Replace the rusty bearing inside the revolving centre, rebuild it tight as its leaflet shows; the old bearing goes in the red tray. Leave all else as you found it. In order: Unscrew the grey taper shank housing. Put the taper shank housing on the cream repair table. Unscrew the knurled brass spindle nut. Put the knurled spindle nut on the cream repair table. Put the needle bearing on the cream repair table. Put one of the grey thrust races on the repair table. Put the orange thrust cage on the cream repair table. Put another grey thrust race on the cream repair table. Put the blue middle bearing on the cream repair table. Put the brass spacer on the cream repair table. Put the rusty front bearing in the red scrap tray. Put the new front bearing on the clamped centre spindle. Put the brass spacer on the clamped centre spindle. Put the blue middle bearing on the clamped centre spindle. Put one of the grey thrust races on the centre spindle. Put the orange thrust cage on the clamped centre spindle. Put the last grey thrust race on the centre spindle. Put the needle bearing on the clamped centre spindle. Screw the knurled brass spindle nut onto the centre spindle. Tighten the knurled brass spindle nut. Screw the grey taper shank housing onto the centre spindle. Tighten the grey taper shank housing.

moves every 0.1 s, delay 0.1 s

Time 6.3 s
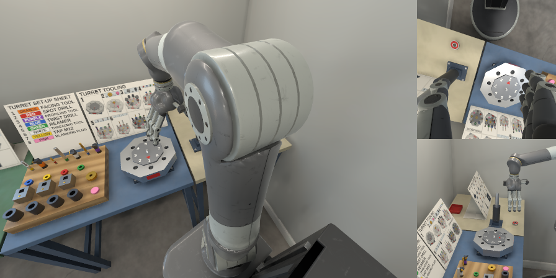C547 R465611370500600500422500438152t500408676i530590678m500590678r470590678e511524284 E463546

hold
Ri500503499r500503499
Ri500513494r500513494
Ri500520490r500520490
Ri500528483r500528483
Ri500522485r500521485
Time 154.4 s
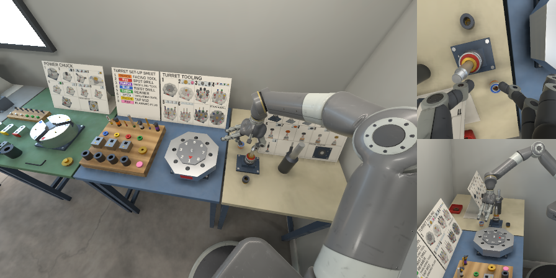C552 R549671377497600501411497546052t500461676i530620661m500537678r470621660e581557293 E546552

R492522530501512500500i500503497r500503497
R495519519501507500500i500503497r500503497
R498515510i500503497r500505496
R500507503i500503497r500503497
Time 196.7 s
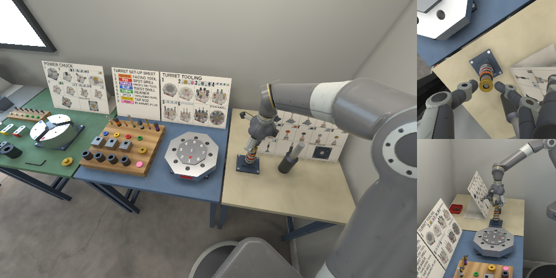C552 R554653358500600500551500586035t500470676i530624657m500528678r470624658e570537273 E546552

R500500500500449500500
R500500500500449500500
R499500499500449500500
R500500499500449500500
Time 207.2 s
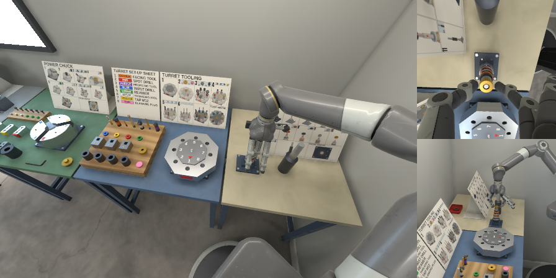C552 R554653358500600500485500401034t500470676i530623659m500528678r470624657e605557277 E546552

hold
hold
hold
R499500500
R500501500
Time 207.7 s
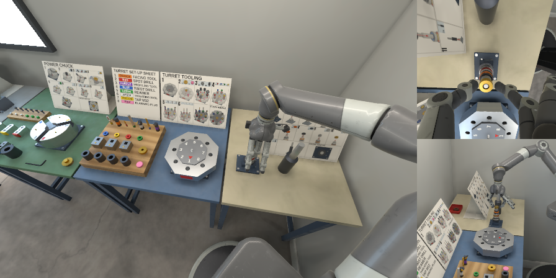C552 R554654358500600500484500401034t500470676i530623659m500528678r470624657e605557278 E546552

hold
hold
hold
R499500500t500505500i500502498m500496501
hold
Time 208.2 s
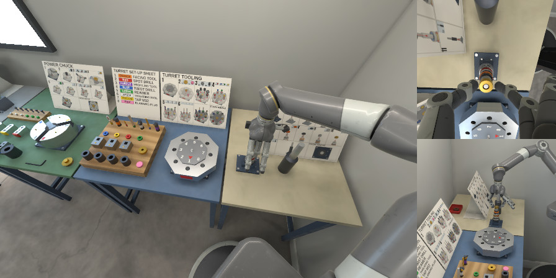C552 R554654358500600500484500401034t500470676i530623659m500528678r470624657e605557278 E546552

R499501500t500505500m500495500
Rt500500499m500494500
R500500499t500501499m500499499
Rt500513496i500501499m500481493r500497503
Rt500526490i500497502m500464483r500494505
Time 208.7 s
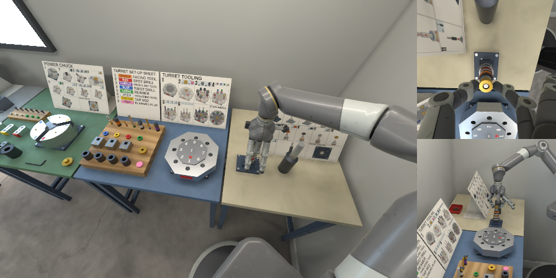C552 R554654358500600500484500401026t500473676i530622660m500522678r470624657e605557278 E546552

R500500500500503500500t500535484i500494505m500453473r500493506
R500500499500521500500i500493506r500492506e491491498
R500499499500540500500i500494504m500454473r500492506
R500499499500549500500i500495503r500492506
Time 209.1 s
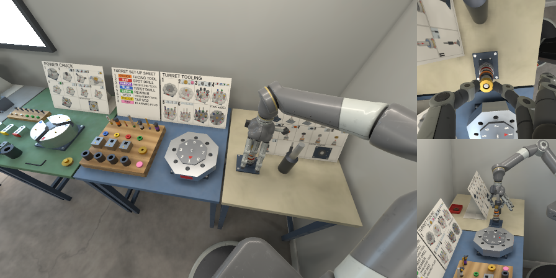C552 R554654358500600500463500407022t500475675i530613666m500521677r470616664e603556277 E546552

R500499499500550500500i500495503r500492505
R500499499500550500500i500493504r500492505
R500499498500550500500i500492505r500492505
R500499498500550500500i500493504r500492505
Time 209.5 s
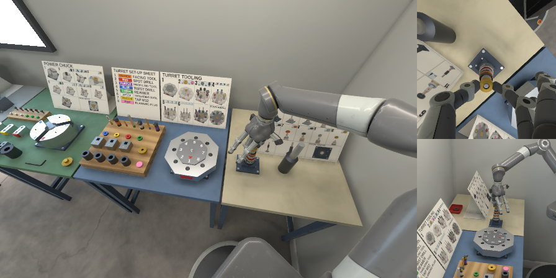C552 R554654358500600500409500458022t500475675i530606671m500521677r470607670e598551276 E546552

R499499498500550500500i500495503r500492504
R499499498500550500500e490493499
R499499498499550500500i500498501r500496502
R499499499500551500500r500496502
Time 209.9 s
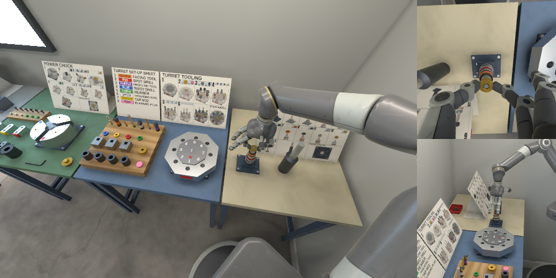C552 R554654358500600500405500532022t500475675i530600675m500521677r470598675e593548275 E546552

R499499499500552500500
R498499498500552500500
R498499499500552500500e488493498
R498499499500553500500
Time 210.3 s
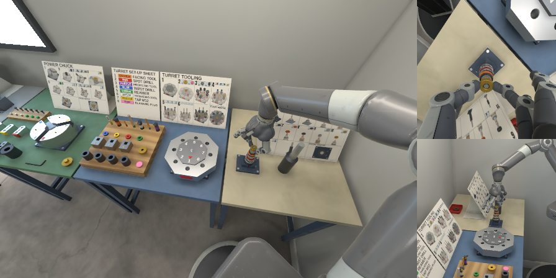C552 R554654358500600500464500593022t500475675i530599675m500521677r470595677e586543275 E546552

R498499499500553501500
R498499499500552500500
R498499500500552500500
R498499500500553500500e488495499
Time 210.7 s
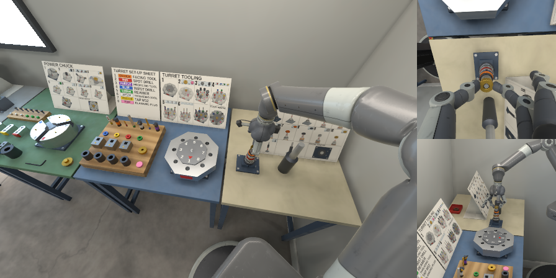C552 R554654358500600500533500594022t500476675i530599675m500521677r470594677e582541274 E546552

R498499500500553500500
R498499500500552500500
R498499500500552500500
R499499501501553500500
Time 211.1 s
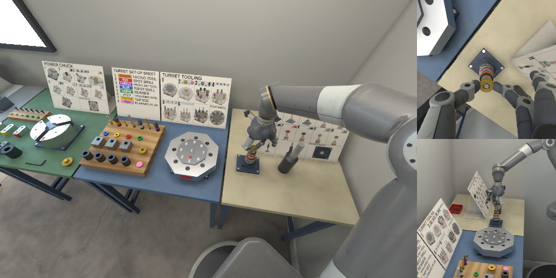C552 R554654358500600499591500542022t500476675i530599675m500521677r470594677e576539274 E546552

R499499501501553500500
R499499501500553500500e490497499
R499499501500553500500
R500499501500552500500
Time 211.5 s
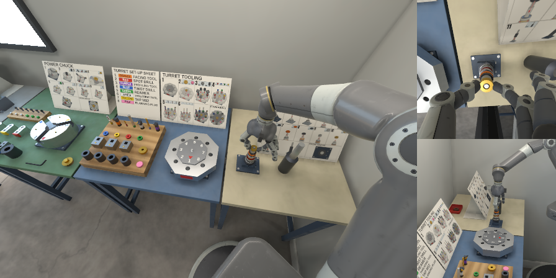C552 R554654358500600499593500464022t500476675i530599675m500521677r470594677e570537273 E546552

R500499500501552500500
R500499500501552500500
R500499500500552500500
R500499500500540500500
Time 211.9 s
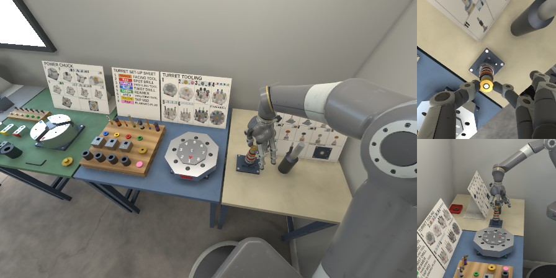C552 R554654358500600500539500408022t500476675i530599675m500521677r470594677e565536273 E546552

R501499500500519500500
R501499499
Rt500531486i500498500m500456476
Rt500531485m500456475
Rt500517494i500501500m500476490
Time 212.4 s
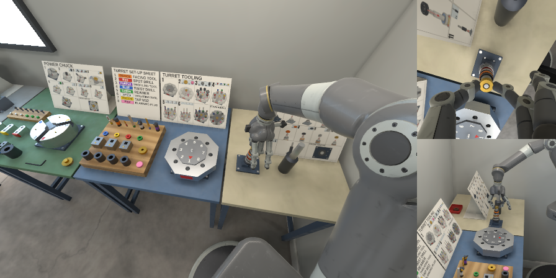C552 R554654358500600500513500401022t500476675i530597675m500521677r470594677e562536273 E546552

Rt500501500m500499500
R501498499t500499500m500501500
Rt500498500m500502500
R500499500500488500500t500497499m500503499e506501499
R500500500500467500500
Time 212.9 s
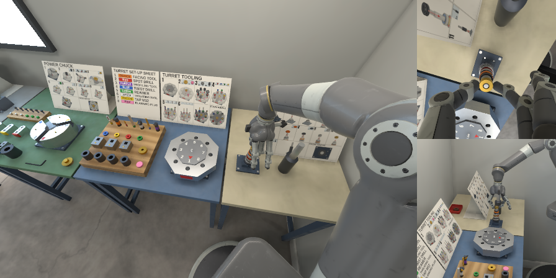C552 R554654358500600500514500401028t500473676i530599675m500524678r470594677e562535273 E546552

R501500500500453500500m500502500
R500500500500449500500t500499500i500508495m500502500r500510495
R500500500500448500500i500513492r500517491
R500500500500448500500i500514491r500523486e515502500
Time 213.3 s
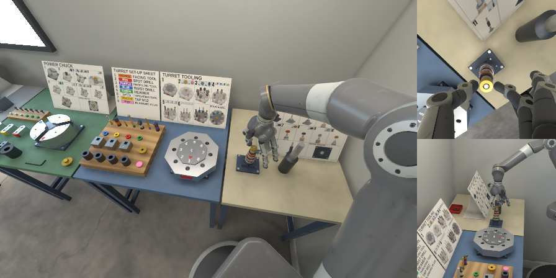C552 R554654358500600500569500428032t500471675i530601674m500526678r470596676e566536273 E546552

R500500500500448501500i500513490m500501501
R501500500500448501500t500499501i500511491r500512491
R500500500500448500500i500510492r500508493
R500499500500449500500i500507494
